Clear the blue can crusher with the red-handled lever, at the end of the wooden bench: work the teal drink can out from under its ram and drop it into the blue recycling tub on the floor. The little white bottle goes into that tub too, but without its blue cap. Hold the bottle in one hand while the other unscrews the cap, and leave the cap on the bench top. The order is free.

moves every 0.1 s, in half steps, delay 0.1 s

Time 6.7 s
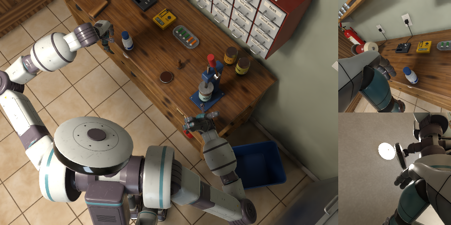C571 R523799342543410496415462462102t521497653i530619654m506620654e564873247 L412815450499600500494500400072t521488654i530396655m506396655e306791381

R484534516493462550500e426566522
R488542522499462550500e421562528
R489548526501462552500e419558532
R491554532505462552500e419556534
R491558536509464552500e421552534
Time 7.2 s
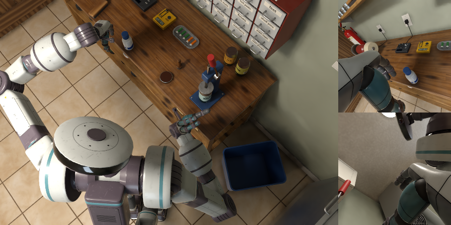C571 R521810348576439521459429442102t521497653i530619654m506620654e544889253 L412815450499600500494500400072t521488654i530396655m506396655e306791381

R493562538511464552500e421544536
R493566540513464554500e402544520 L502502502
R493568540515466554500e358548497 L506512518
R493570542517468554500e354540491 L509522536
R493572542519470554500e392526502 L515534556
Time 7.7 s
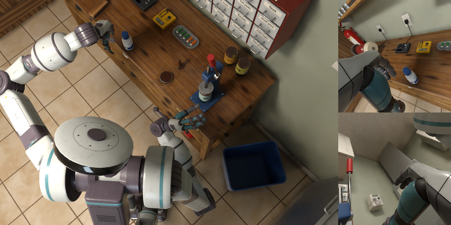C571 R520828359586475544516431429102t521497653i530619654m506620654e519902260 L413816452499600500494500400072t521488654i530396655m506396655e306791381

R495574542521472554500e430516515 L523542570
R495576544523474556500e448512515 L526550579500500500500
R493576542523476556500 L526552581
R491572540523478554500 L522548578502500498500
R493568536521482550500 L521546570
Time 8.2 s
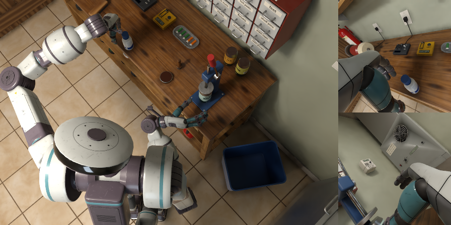C571 R518849371577504564562467428102t521497653i530619654m506620654e499907262 L418827469499600499493499400072t521488654i530396655m506396655e316796388

R495556528517486540500 L517536558
R496542520511490530500e484502498 L515528544e526508513
R498522510506494518500 L507514524
R500506502
hold
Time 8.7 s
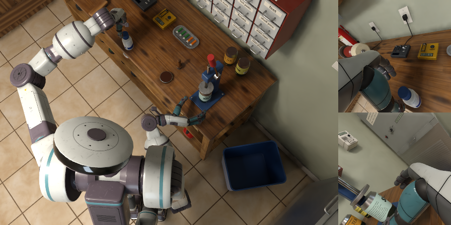C571 R516863379565517574575500434102t521497653i530619654m506620654e493907263 L423836483500600499493499400072t521488654i530396655m506396655e325800392

hold
R514502516t500502500i500497500m500498500 L502514500t500499500i500501500m500502500
R527504535t500505500i500494500m500495500 L502528500t500496500i500505500m500505500
R539504549t500508500i500494500m500491500 L502542502t500492500i500508500m500508500
R541504553t500505500i500494500m500495500 L500546502t500490500i500505500m500505500
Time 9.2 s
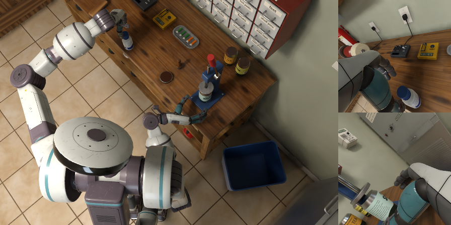C571 R519863382565517574575500434097t521499653i530616654m506618654e493908265 L423838483500600500493500400069t522487654i530397655m506398655e325801392

R541502553t500504500i500494500m500495500e523502544 L500546500t500497500i500505500m500505500
R537504547t500501500i500498500m500499500e523500540 L500538498t500497500i500504500m500504500
R529502539t500509501i500495501m500496500e517500530 L500532498i500502500m500501500
R521502526t500501500i500499500m500499500 L500524500t501488498i500508499m500504499
R510500514i500498500 L500512500t500499500i500501500m500501500
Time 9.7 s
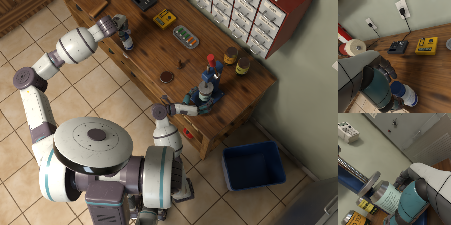C571 R528864394565517574575500434085t521505653i530609654m506611654e498908276 L423848483500600500493500400054t522479654i530405655m506406655e324807391

R504500504t500507500i500494500m500497500 Lt500494499i500505499m500503499
Rt500499500i500501500m500499500 Lt499504500i500497500m500499500
Rt500502500i500499500m500498500 Li500498500
Ri500499500m500498500 Lt500501501i500500501m500501501
Rt500502500i500495500m500495500 Lt500496500i500504500m500504500
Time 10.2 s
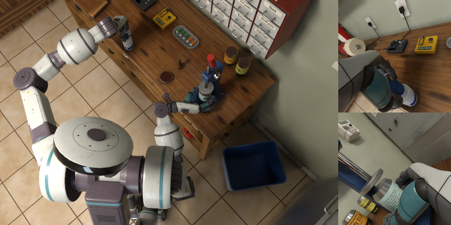C571 R530864396565517574575500434077t521509654i530606655m506608654e499908277 L423851483500600500493500400048t521475653i530408654m506407654e324808391

Rt500503500i500495500m500495500
Rt500503500i500495500m500495500 Lt500495500i500505500m500505500
Rt500503500i500495500m500495500 Li500504500m500504500
Rt500503500i500495500m500495500 Lt500497500i500504500m500504500
Rt500503500i500495500m500495500 Lt500496500i500505500m500505500
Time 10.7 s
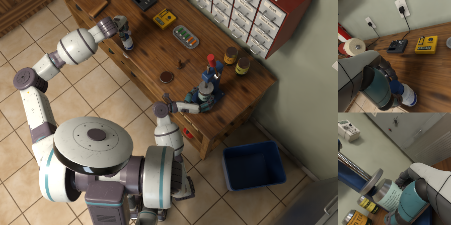C571 R530864396565517574575500434068t521512654i530600655m506602655e499908277 L423851483500600500493500400038t522471653i530413655m506412654e324808391

Rt500504500i500495500m500495500
Rt500499500i500499500m500495500 Lt500501500i500499500m500504500
Rt500503500i500498500m500499500 Lm500504500
Rt500512499i500493499m500498499 Lm500505500
Rt501521498i500488498m500496499 Lt500496500i500503500m499500500
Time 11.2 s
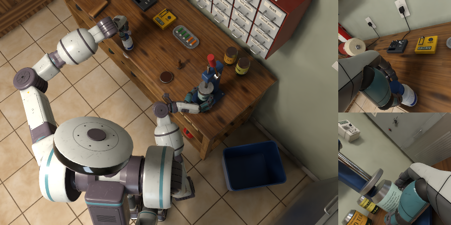C571 R530864396565517574575500434062t521513654i530595655m506595655e499908277 L423851483500600500493500400033t521470653i530415655m506419654e324808391

Rt501522497i500487497m500494498 Lt501488498i500507499m500501499
Rt501523497i500484497m500491498
Rm500490498 Lt500489498i500507499m500503499
Lt500488497i500508498m500504499
Lt501486496i500510497m500505498
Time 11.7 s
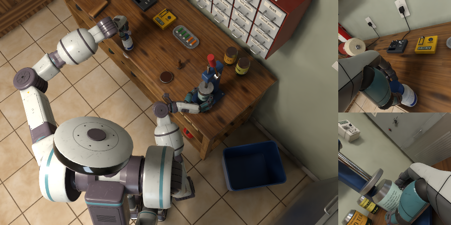C571 R530864396565517574575500434057t521517653i530593654m506595654e499908277 L423851483500600500493500400030t522468653i530416655m506419654e324808391

hold
Lt502485496i500511497m500506498
Lt502485497
R496500498 L500496500
R482494484 L502474500e498482502
R465490467 L506452496504506502500e496472502
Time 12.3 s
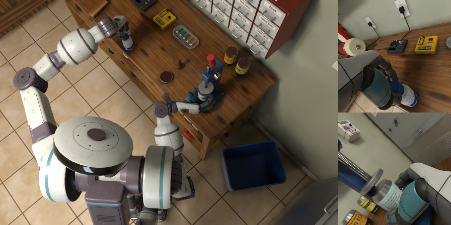C571 R530864396565517574575500434057t521517653i530593654m506595654e499908277 L423851483500600500493500400029t521467653i530417654m505420654e324808391

R447488449 L516444478514520506500t502484496e486476496
R439486437504498498500 L531458463526536511500t502485497i499509498e474486487
R440478425508496494500 L539480453534546515500
R448470417512496490500e502492428 L543496451536550517500t501483496i499511497m501506498
R454472407514496488500e518486414 L543508449536550517500t501481495i499513497m501507498
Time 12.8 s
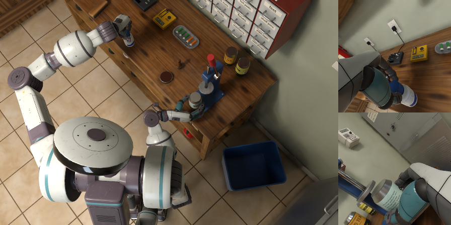C571 R518861385564516575576500435056t521517653i530593654m506595654e493908266 L427840478496599514475512404028t522467653i530417654m505420654e320803389

R458484401516494488500e530478401 L543508447538550517500t501479494i499514496
R464506397516492488500e542468385 L541510445538550515500m501508497
R474526395514492490500e553456379 L541512445540550515500
R488548400508490496500e565444379 L537514445540548515500
R504564408504490500500e572436387 L537512445540548515500
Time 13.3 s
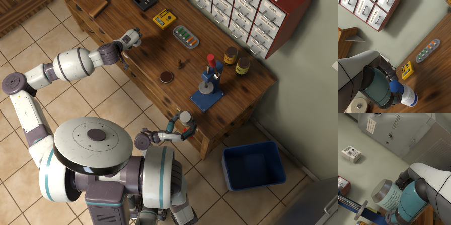C571 R506858357559499580580501441056t521517653i530593654m506595654e501900239 L439841465496585553430536438028t521467653i530418654m506420654e312807383

R520572418500490504500e556428387 L535514445542546515500
R533576429498490508500e515418372 L535512445542546513500
R541580435494492512500e497416378 L533514445542546513500
R547580437492496514500e520424408 L531514445544546513500
R553582443490498514500 L531516443546544513500
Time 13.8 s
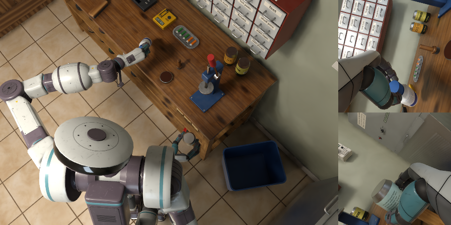C571 R511877336551502586586505449056t521517653i530593654m506595654e511881207 L449843451515559579409539488028t521467653i530418654m506420654e305813377

R559584449488500516500 L531516445546544513500
R561582455488500516500 L529516445546546513500
R563582459488502514500 L525514445546546511500
R567582465486504514500e542462487 L525514445546546511500
R571582473486504514500e542470495 L527514447546546511500
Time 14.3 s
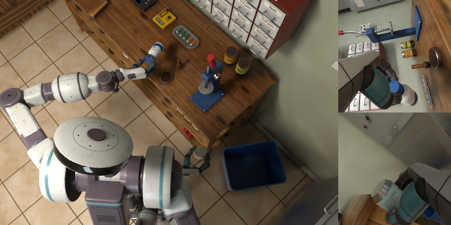C571 R526899323548515586586512450056t521517653i530593654m506595654e524865195 L458845435545527585411522540028t521467653i530418654m506420654e300822370

R572582482486506514500e536480503 L527512449548544511500
R572584488486506514500e530490507 L525514449546544511500
R574580494486506512500e528496513 L523512450546546511500
R576580496484506512500t502522497e526500517 L523512450546546511500
R576580502484506510500e526506523 L525508453546546511500
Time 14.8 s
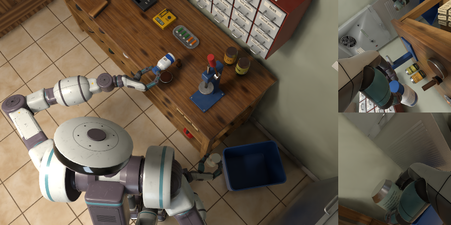C571 R545922318549530582582515445056t521517653i530593654m506595654e534860196 L466847419575499566434489575028t521467653i530418654m506420654e301831366

R576582504486506510500e523512526 L525508453544546511500
R576580504486508510500e521514528 L527506453544546511500
R576580504486508510500e521516530 L529506453544546513500
R576580506488508510500e521518534 L531502455546546515500
R576580508488506508500 L533502455546546517500
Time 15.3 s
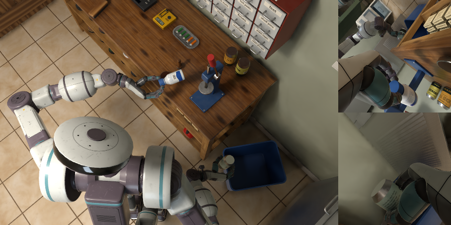C571 R565944319550543575578515439056t522517653i530593654m506595654e540863203 L473848404596488526471451582028t521467653i530418654m506420654e307831372

R576578508488506508500 L537498453546544517500
R576578508488508508500 L541498453546542519500
R576580508488508508500e519524546 L545494451546542521500
R576580508488506508500e521524550 L549492451548540523500
R578580508488506508500e517526550 L557490453548538523500
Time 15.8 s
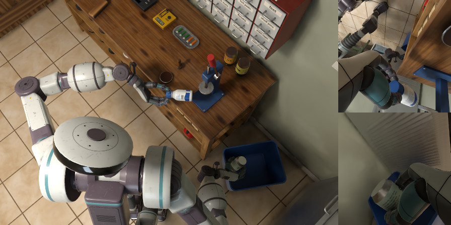C571 R584964320552551568573515434056t522517653i530593654m506595654e544870213 L482849390599498487506421561028t521467653i530418654m506420654e321818387

R576580506490508508500e513528552 L561488453548536523500
R574574506490506508500 L561486455548532523500
R568568505490506508500 L559484457546530523500
R556556503492506506500 L549488463538524519500
R542542503494504504500 L539492473528518515500
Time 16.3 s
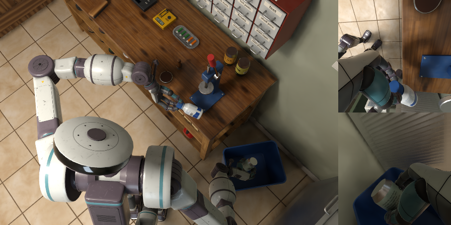C571 R606987322552560560568513428056t522517653i530593654m506595654e547877227 L497847375586532460538408510028t521467653i530418654m506420654e347795401

R522522500 L520494484516510508500t501481495i499512497
Lt501484496i499511498m501507498
R498500498 Lt501486497i500509498m501506498
hold
hold
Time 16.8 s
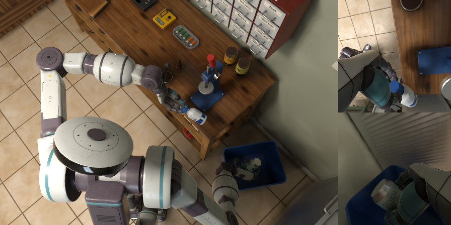C571 R612993322552563558567512427056t522517653i530593654m506595654e547880232 L502847371580543458545411494028t521467653i530417655m506420655e358787404

hold
L500500500
hold
Rt501514499i500491499m500495499
R500498500t500502500i500498500m500499500
Rt500499500i500501500m500501500
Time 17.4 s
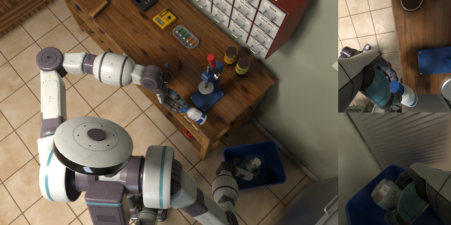C571 R612993322552563558567512427057t522516654i530593654m506595654e547880232 L502847371580543458545411494029t521467653i530418655m506420654e358787404

R502496500
Rt500501500i500501500m500501500
R500496500t500500499i500501500m500501500
Rt500497500i500504500m500504500
R500496500t500493500i500510500m500509500
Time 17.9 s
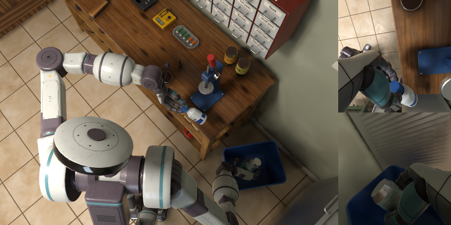C571 R612992322552563558567512427062t522514653i530596655m506597655e548879232 L502847371580543458545411494029t521467653i530418655m506420654e358787404

Rt500491500i500513500m500511500
R500498500t500491500i500512500m500511500
R494494500t500493500i500509500m500508500
R480482500496494494500t500497500m500505500
R464464497494490488500i500502500e504484480
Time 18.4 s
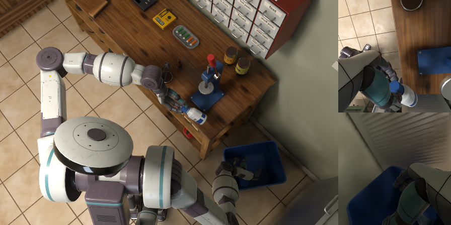C571 R611991322552563558567512427089t522502653i530612655m506612655e548879231 L502847371580543458545411494029t521467653i530418655m506420654e358787404

R450444497492486484500e509476468
R440428497490482480500e509470460
R434418497488480478500e509468460
R432412499488480478500e511466462
R432412499488480478500e513466466
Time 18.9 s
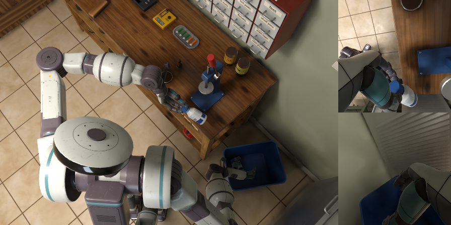C571 R598976321553561559577496436090t521502653i530613655m506613655e550872223 L502847371580543458545411494029t521467653i530418655m506420654e358787404

R430412497488480478500e513468470
R430412497489482476500e513470474
R432412499491482476500e512472478
R430414499491482476500e512474482
R430414499491482476500e512474484 Lt502485496i499509497
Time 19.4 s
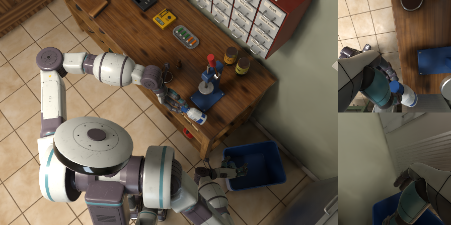C571 R578950321555557561583471453090t522502653i530613655m506613655e553864215 L502847371580543458545411494029t521467653i530418655m506420654e358787404

R430412499491482476500e512476488
R432412499492484478500e496482478
R432414501493484476500e473492463
R430414501495484476500e449498449
R430412503497486476500e453498455
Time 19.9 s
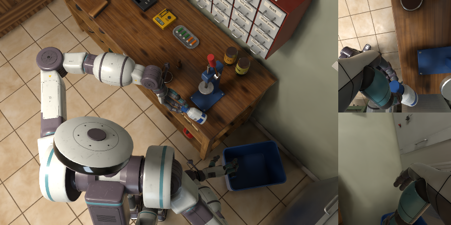C571 R561929320556553563582452468090t522502653i530613655m506613655e553858209 L502847371580543458545411494028t522467653i530417654m506420654e358787404

R430412505497486474500e447500455
R432414511499486472500e455502465
R432414515501488472500
R432416521505488474500
R433418529507490472500e456524491
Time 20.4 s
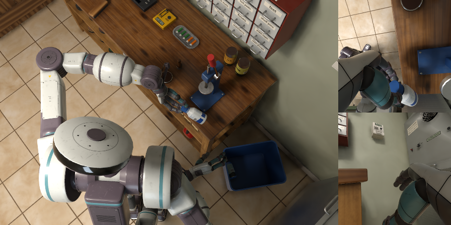C571 R543906323560543568572433479090t522502653i530613655m506613655e541859200 L502846371580543458545411494028t522467653i530417654m506420654e358787404

R435420535511492470500e440536493
R435420539515494470500e454544511
R435422545517494468500
R435426549519496466500
R435430551523498466500
